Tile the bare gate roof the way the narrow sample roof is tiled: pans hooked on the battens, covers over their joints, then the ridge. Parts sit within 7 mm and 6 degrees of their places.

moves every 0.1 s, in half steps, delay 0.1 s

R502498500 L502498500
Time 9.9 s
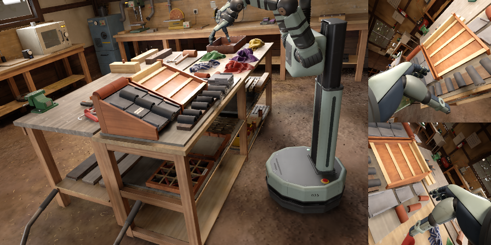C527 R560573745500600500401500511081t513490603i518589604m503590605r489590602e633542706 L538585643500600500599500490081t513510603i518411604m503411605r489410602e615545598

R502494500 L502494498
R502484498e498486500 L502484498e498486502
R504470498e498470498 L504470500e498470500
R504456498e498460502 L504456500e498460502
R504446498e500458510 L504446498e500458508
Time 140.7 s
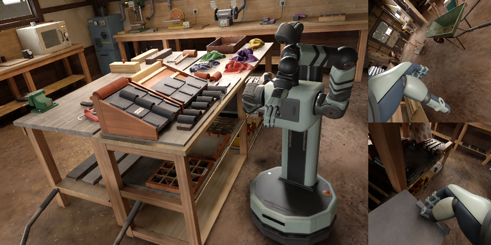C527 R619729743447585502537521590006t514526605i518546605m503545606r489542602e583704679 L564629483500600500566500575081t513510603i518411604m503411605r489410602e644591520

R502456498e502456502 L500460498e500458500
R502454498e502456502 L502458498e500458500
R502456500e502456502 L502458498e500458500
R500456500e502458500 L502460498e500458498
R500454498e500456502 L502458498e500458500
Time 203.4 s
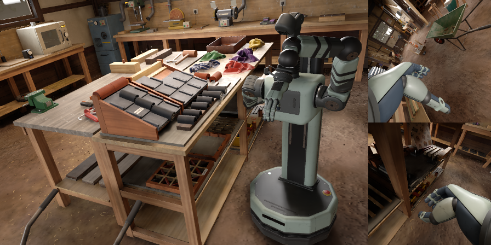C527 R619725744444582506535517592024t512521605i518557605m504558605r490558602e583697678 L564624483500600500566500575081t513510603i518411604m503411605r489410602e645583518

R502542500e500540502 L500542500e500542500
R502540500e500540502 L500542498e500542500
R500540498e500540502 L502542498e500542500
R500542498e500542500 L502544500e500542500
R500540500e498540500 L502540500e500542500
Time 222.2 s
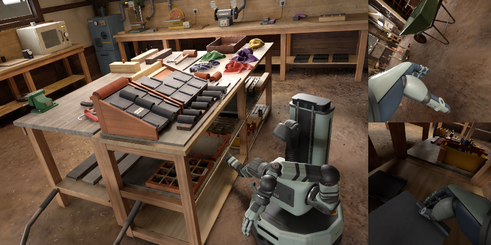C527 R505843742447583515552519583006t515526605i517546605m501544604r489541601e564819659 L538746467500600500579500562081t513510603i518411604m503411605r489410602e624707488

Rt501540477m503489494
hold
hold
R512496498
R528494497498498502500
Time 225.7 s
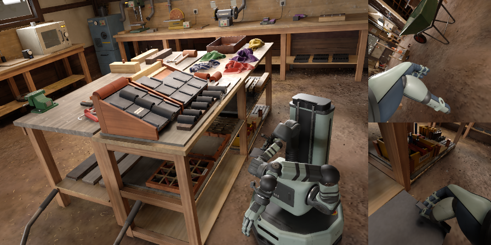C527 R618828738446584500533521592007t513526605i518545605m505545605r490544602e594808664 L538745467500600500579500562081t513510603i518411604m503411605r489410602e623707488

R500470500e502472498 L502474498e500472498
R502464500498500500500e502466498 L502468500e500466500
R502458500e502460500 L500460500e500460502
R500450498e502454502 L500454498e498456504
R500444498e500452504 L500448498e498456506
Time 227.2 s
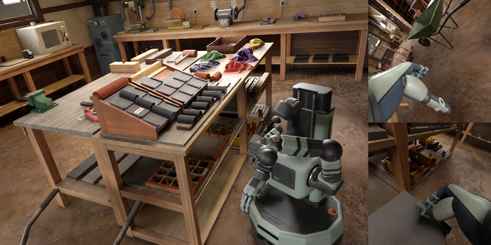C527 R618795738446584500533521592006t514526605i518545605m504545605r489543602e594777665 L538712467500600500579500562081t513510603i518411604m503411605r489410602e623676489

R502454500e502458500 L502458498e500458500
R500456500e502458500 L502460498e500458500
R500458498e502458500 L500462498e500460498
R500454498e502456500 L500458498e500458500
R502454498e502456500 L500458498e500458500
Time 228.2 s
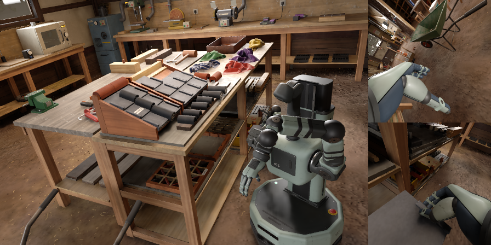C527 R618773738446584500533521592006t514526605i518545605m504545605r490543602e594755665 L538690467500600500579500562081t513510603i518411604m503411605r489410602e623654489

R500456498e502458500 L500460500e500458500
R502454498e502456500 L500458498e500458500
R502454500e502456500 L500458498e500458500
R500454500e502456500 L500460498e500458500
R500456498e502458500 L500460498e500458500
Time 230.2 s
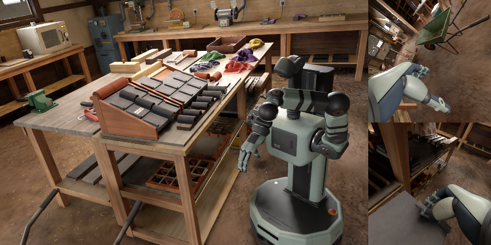C527 R618746738446584500533521592007t514526605i518545605m505546605r490543601e594726664 L538663467500600500579500562081t513510603i518411604m503411605r489410602e624624488

R500476498t504540477m501488494e502476500 L500480498e500478500
R500468498e502470500 L500474498e500470500
R500462498e502464500 L500468498e500466500
R502454498m497489494e502458500 L500458498e500460500
R502448498e500454502 L500452498e498456502
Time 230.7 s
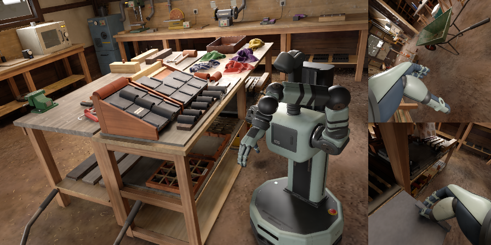C527 R618739738446584500533521592007t514526605i518545605m507546606r490544601e594720664 L538656467500600500579500562081t513510603i518411604m503411605r489410602e624618488

R500444498e500450504 L502448498e498456506
R500446500t505540477m502488493e502452504 L502450498e498456506
R502452500e502456502 L502456498e500458502
R502456498e502458500 L500460496e500460500
R500456498e502458500 L500460496e500458500
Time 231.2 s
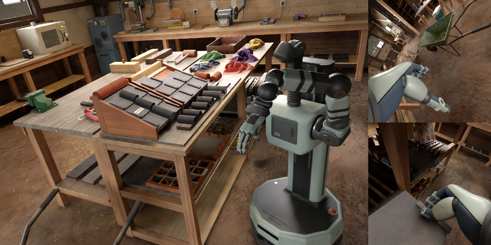C527 R618726738447584500533521592006t514526605i518545605m504545605r490543601e594707665 L538643467500600500579500562081t513510603i518411604m503411605r489410602e623607489

R500454498e502456500 L500458498e500458500
R502456498e502458500 L502460498e500458498
R502456498e502458500 L502460498e500458500
R500456498e502458500 L500460498e500458500
R500452498e502456500 L500456498e498458502
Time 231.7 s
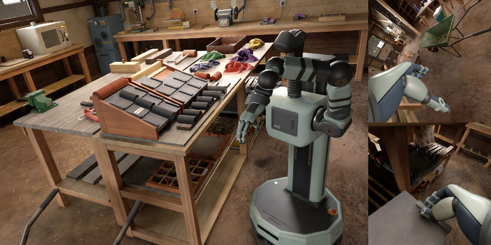C527 R618715738447584500533521592006t515526605i518545605m504545605r490543601e594696665 L538632467500600500579500562081t513510603i518411604m503411605r489410602e623595489

R500454498e502456500 L500458498e500458500
R502452498e502456500 L502458498e500458500
R502454498e502456500 L502458496e500458500
R502456498m500488494r500496498e502458500 L500460496e500458500
R500458498e502458500 L500462498e500458500
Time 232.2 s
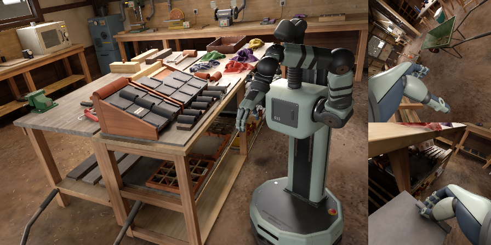C527 R618703738446584500533521592006t515526605i518545605m504546605r490543601e594685665 L538620467500600500579500562081t513510603i518411604m503411605r489410602e623584489

R500454498e502456500 L500458498e500458502
R500454498e502456500 L502458498e500458500
R502452498e502456500 L502458498e500458500
R502456498e502458500 L500460496e500460500
R502458498e502460500 L500462496e500460500
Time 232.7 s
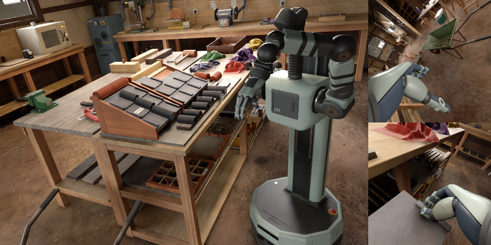C527 R618692738446584500533521592007t515526605i518545605m507546605r489544601e594674665 L538609467500600500579500562081t513510603i518411604m503411605r489410602e623573489

R500458498e502458500 L500462498e500460500
R500456498e502458500 L502460498e500460500
R502454498e502458500 L502458498e500460500
R502456498e502458500 L500460496e500460500
R500456498e502458500 L500460496e500458500
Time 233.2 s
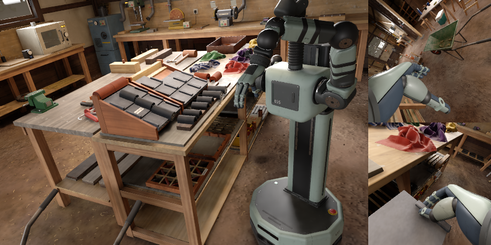C527 R618681738446584500533521592007t515526605i518545605m507546605r489544601e594663665 L538598467500600500579500562081t513510603i518411604m503411605r489410602e623562489

R500456498e502458500 L500460498e500458500
R500454498t505540477i498480489m497487492e502456500 L502460498e500458500
R502454498e502456500 L502458496e500458500
R502454498e502456500 L502458496e500458500
R502458498e502458500 L500462498e500458498
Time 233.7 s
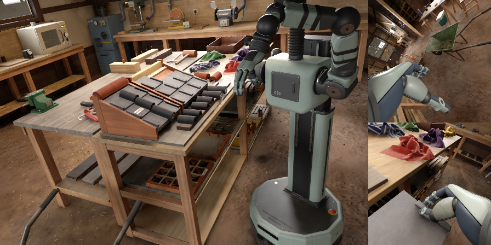C527 R618670738446584500533521592007t515526605i518545605m508546605r489544601e594652665 L538587467500600500579500562081t513510603i518411604m503411605r489410602e623551489

R500464498e502462498 L500468498e500460494
R500472498t506540477m496486492e502468496 L500476496e502468494
R500480498e502480498 L502484496e502480498
R502488498e502490500 L502492498e500492500
Re502496500
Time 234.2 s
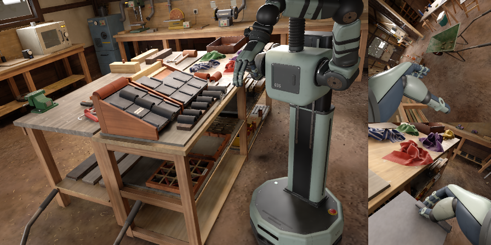C527 R618663738446584500533521592007t515526605i518545605m506546605r489544601e594643664 L538581467500600500579500562081t513510603i518411604m503411605r489410602e624542488

hold
hold
R498492498
R488488502500500502500
R476484505502500502500
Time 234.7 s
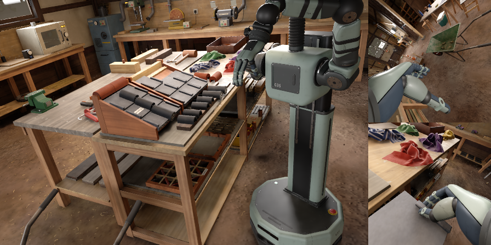C527 R618663738446584500533521592007t515526605i518545605m506546605r489543601e594643664 L538580467500600500579500562081t513510603i518411604m503411605r489410602e624541488

R452476513504502504500
R425466518504502506500
R409458517504502506500
R402456515504500506500
R398456511504500506500
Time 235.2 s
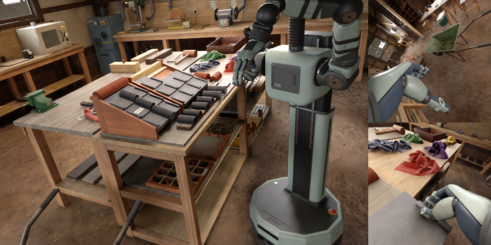C527 R600656742444582504534518592007t515526605i518545605m506546605r489543601e583643666 L538580467500600500579500562081t513510603i518411604m503411605r489410602e624541488

R398456507 L502500496
R396458503502500506500
R396460501504500506500
R396462497504500506500
R394462495504500506500
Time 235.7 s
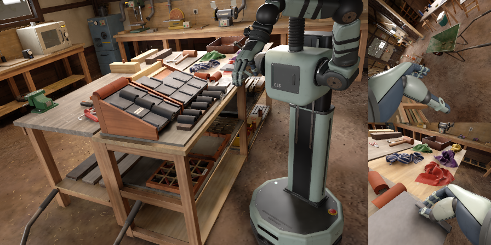C527 R571646744441580507533516593007t515526605i518545605m506546605r489543601e566643666 L538581467500600500579500562081t513510603i518411604m503411605r489410602e624541488

R394462491m499485491
R394464487502498506500
R396464485502498506500m499486492
R396466483502498506500m501489494
R397466481502498506500
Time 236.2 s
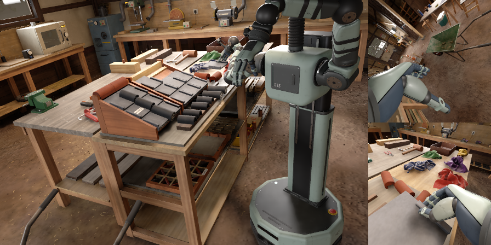C527 R542637741438578510532514593006t515526605i518545605m503545604r490543600e553643662 L538581467500600500579500562081t513510603i518411604m503411605r489410602e624541488

R397468477502498506500
R397468475504498504500m503491495r501498499
R399470471502498504500
R399472469502498506500
R399472467502496506500m501489494
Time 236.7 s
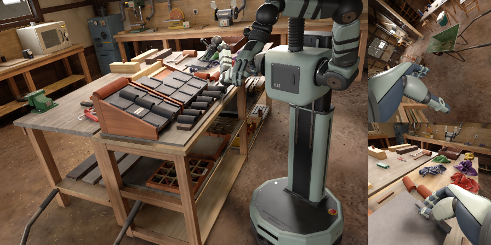C527 R513630734435575511531513594006t516526605i518545605m503545605r490543601e546644659 L538581467500600500579499562081t513510603i518411604m503411605r489410602e624541488

R399476465502496504500
R399476463502496504500
R401478459502496504500
R403478457502496506500
R403480455
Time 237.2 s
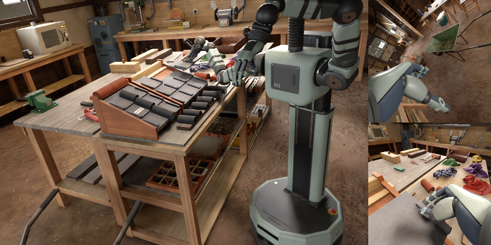C527 R485624724433573511528511596006t516526605i518546605m501545604r490543600e542641658 L538581467500600500579499562081t513510603i518411604m503411605r489410602e624541488

R403484453500496504500
R405488449502494504500
R409492449502494504500
R423498454502496504500t504540476i498479488r500499500
R441504462500496504500
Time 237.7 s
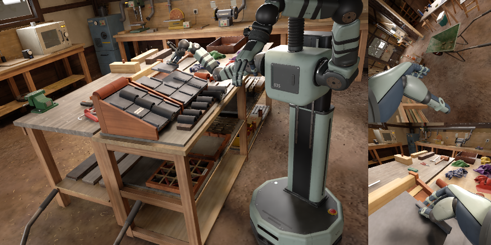C527 R458623711431572510524509597006t516526605i518546605m501545604r490543600e537635658 L538581467500600500579499562081t513510603i518411604m503411605r489410602e624541488

R463510475500496504500
R482510485
R496506494
R504498498498498502500t504539477m503488493r500497499
hold
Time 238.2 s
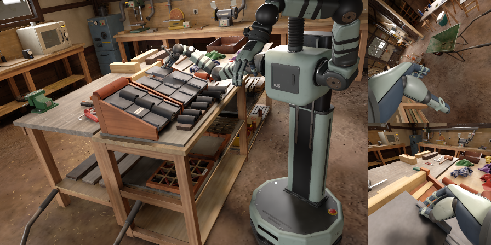C527 R451626707430571510522509597006t515527605i518546605m501545605r490543601e535633657 L538581467500600500579499562081t513510603i518411604m503411605r489410602e624541488

hold
R504494498
Ri498480489m497486492r501493497
R506496502498504502500
R510496508498508502500
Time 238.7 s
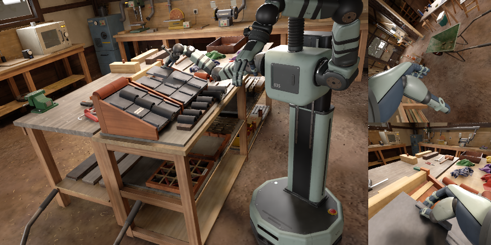C527 R451626706430571509521509597006t513527605i518545605m504546605r489545602e535634657 L538581467500600500579499562081t513510603i518411604m503411605r489410602e624541488

R510500512498512504500m502487493
R508504516496514504500
R500512516496512504500
R490518514
R486522508
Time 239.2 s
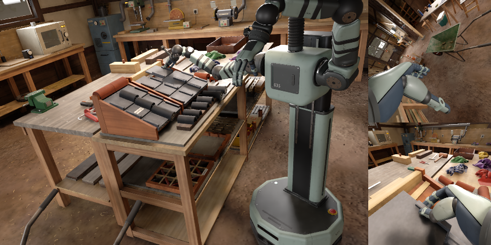C527 R451628711429569515531511594006t515527605i518545605m507546605r489544602e536632659 L538581467500600500579499562081t513510603i518411604m503411605r489410602e624541488

R490520500
R494514492
R496508486498500502500m498486492
R496502486496498504500
R498504492494496504500
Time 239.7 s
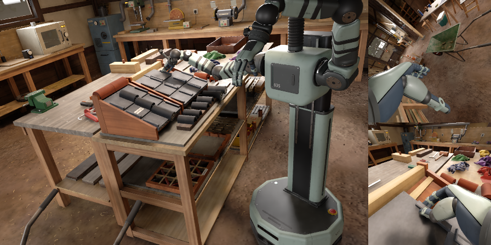C527 R447634710429569515531512594006t514527605i518546605m504546605r489544602e536632659 L538581467500600500579499562081t513510603i518411604m503411605r489410602e624541488

R500506496492496504500t506539477m502488493
R504504498494498504500
R506502498496498504500
R508502496
hold
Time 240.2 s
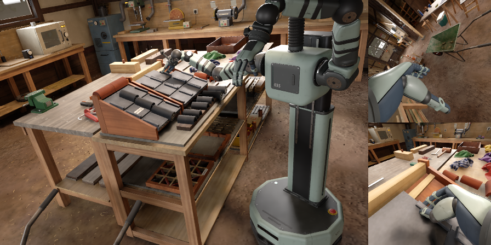C527 R447635709427568510528516595006t514527605i518545605m501546605r489545602e536634658 L538581467500600500579499562081t513510603i518411604m503411605r489410602e624541488

R506500498498500500500
hold
R504500498
hold
R504496498
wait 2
R504496498500500502500
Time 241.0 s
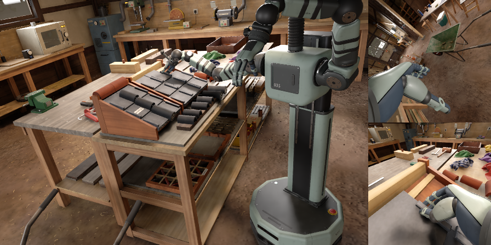C527 R448635709427568510528516595006t514527605i518546605m501546605r489545602e536635658 L538581467500600500579499562081t513510603i518411604m503411605r489410602e624541488

hold
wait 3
R504496498498500500500t504529487i498484493m503489495r501495498
Rt501509498i499495498m501497499r500499499
Rt500499500i499500500m500501500r500501500
Ri499501500
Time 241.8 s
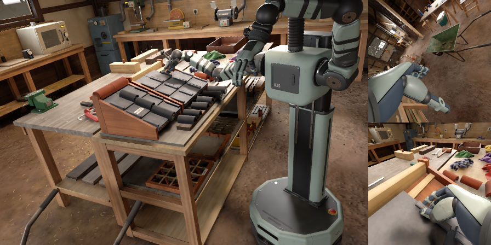C527 R448635709427568510528516595007t514526605i520545605m501546605r489545602e536635658 L538581467500600500579499562081t513510603i518411604m503411605r489410602e624541488

Ri500501500m499501500r500501500
Rt500500499i500501500m499501500r500501500
Rt500498499i500503499m499504499r500503500
Rt500495499i500508499m499509499r500505500
Rt500494500i500510500m501510500r500510500
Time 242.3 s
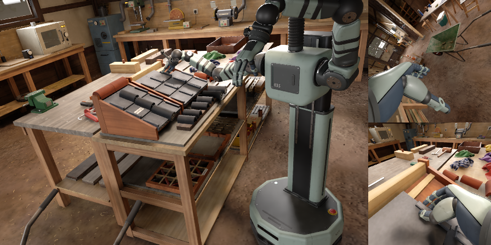C527 R448635709427568510528516595013t513523604i518549605m500549604r488548602e536635658 L538581467500600500579499562081t513510603i518411604m503411605r489410602e624541488

Rt499497500i500507501m502507501r500508500
Rt499500500
Rm502501500r501503500
Rt500502500i499500500m502500500
hold
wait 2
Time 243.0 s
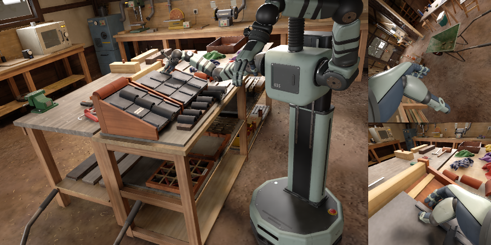C527 R448635709427568509528516595024t513521604i517557605m503558605r489558602e536635658 L538581467500600500579499562081t513510603i518411604m503411605r489410602e624541488

hold
hold
R506496500
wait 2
R502496500
R502488498
R504476498500500498500
R510468502
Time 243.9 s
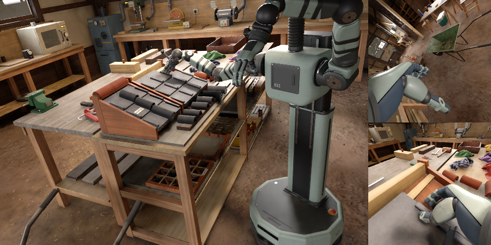C527 R448634709427568509528516595024t513521604i517557605m503558605r489558602e536634658 L538581467500600500579499562081t513510603i518411604m503411605r489410602e624541488

R518466509500500498500
R536470517500498496500
R557480526502498494500
R581490534502498492500
R599496543500498492500
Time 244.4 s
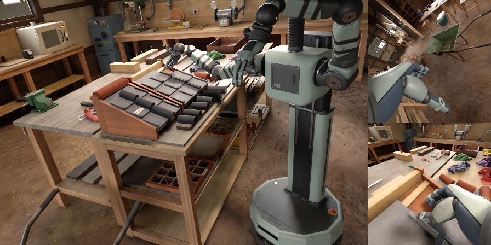C527 R455627712429570509527515595024t513521604i517557605m503558605r489558602e536633658 L538581467500600500579499562081t513510603i518411604m503411605r489410602e624541488

R605502545500496490500
R607506541502498490500
R607508539502498492500
R607512537500498494500
R607514535498498494500
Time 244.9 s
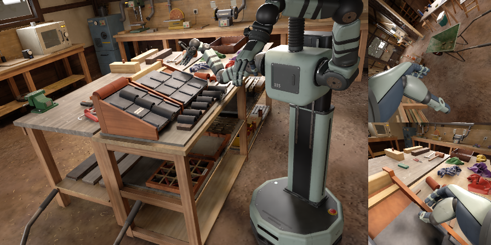C527 R482628724435575508526512596024t513521604i517557605m503558605r489558602e542640659 L538581467500600500579499562081t513510603i518411604m503411605r489410602e624541488

R609514535500500494500
R609516533500500494500
R609518529500500494500
R609518527498500494500
R609520525498500494500
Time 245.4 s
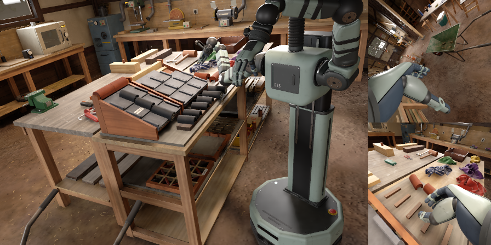C527 R511633733439579507525511596024t513521604i517557605m503558605r489558602e546644658 L538581467500600500579499562081t513510603i518411604m503411605r489410602e624541488

R609520523500500496500
R611522521500500496500
R611524519498500496500
R612524517498502496500
R612526515498502496500
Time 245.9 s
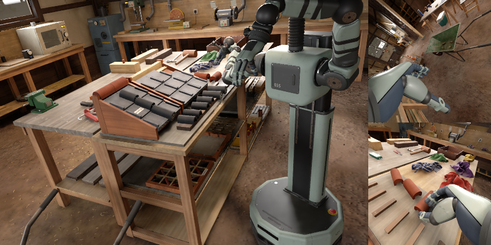C527 R540639739442581506525511596024t513521604i517557605m503558605r489558602e551643662 L538581467500600501579499562081t513510603i518411604m503411605r489410602e624541488

R612528513
R612528509498502498500
R610528505
R610530503498504498500
R610530501498504498500
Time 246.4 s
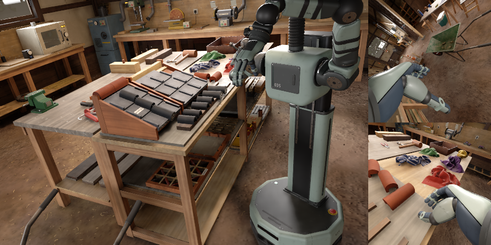C527 R569646743444582505526512596024t513521604i517557605m503558605r489558602e563642666 L538580467500600500579499562081t513510603i518411604m503411605r489410602e624541488

R610532495498504498500
R610532491498504500500
R610534487496504500500
R607534483496504500500
R599532479498504502500
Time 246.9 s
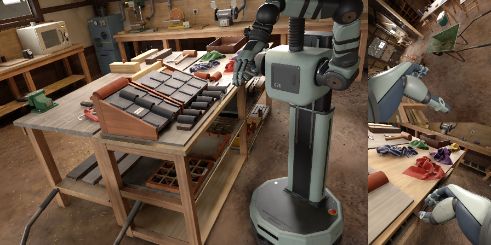C527 R598655742444583504529514595024t513521604i517557605m503558605r489558602e580642667 L538580467500600500579499562081t513510603i518411604m503411605r489410602e624541488

R587530476498504502500
R563522480
R538514485498502500500
R516506492498502500500
hold
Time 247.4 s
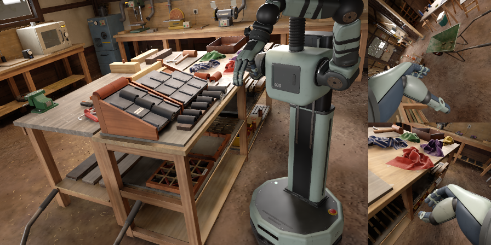C527 R618662738443582504531517594024t513521604i517557605m503558605r489558602e593643665 L538580467500600500579500562081t513510603i518411604m503411605r489410602e624541488

hold
hold
hold
R498498498
hold
hold
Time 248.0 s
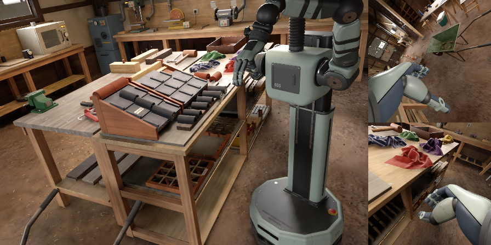C527 R618663737444582504532517593024t513521604i517557605m503558605r489558602e593643664 L538580467500600500579500562081t513510603i518411604m503411605r489410602e624541488

R500500498
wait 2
R500502498 L502504498
R500510498e498512500 L500512498e500512500
R502518498e500520500 L500520498e498522502
R502524500e500528502 L502526498e500528502
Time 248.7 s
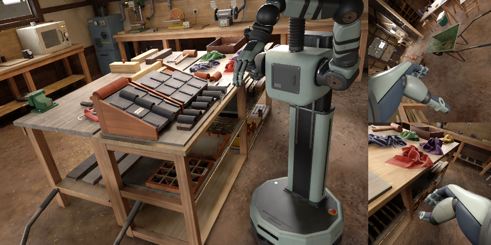C527 R618664737444582504532517593024t513521604i517557605m503558605r489558602e593644664 L538582467500600500579500562081t513510603i518411604m503411605r489410602e624542488

R500530500e500532500 L502532498e500534500
R500540498e500540500 L502540498e500540500
R502546498e500546498 L500546498e500544498
R502550498e502548496 L500552498e502544494
R500548498e502546496 L502550498e502542494
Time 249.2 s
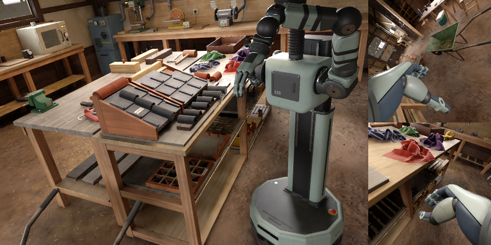C527 R618674737444582504532517593024t513521604i517557605m503558605r489558602e593654664 L538591467500600500579500562081t513510603i518411604m503411605r489410602e624552487

R500542498e500542498 L502544496e502540498
R502538498e500540500 L502540496e500540500
R502538498e500540500 L502540498e500542500
R502540500e500542500 L500542498e500542500
R500538500e500540500 L500540498e500542502
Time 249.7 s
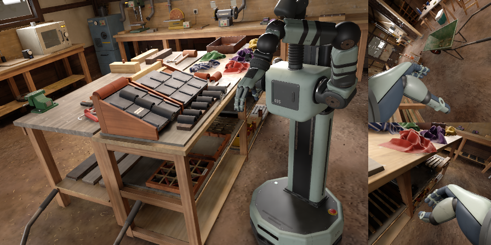C527 R618686737444582504532517593024t513521604i517557605m503558605r489558602e593665664 L538604467500600500579500562081t513510603i518411604m503411605r489410602e624563487

R500540498e500542500 L502540498e500542502
R502542498e500544500 L502542498e500542500
R502540498e500542500 L500542498e500542500
R500538498e500540500 L500540498e500540500
R500538500e500540500 L502540498e500540500
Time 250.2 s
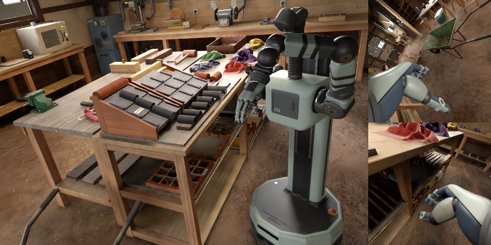C527 R618697737444582504532517593024t513521604i517557605m503558605r489558602e593677664 L538615467500600500579500562081t513510603i518411604m503411605r489410602e624574487

R500538500e500540500 L502540498e500540500
R502536498e500540500 L500538498e500540502
R502540498e500542500 L500542498e500542500
R500540500e500542500 L502542500e500542500
R500542498e500544500 L502544500e500542498
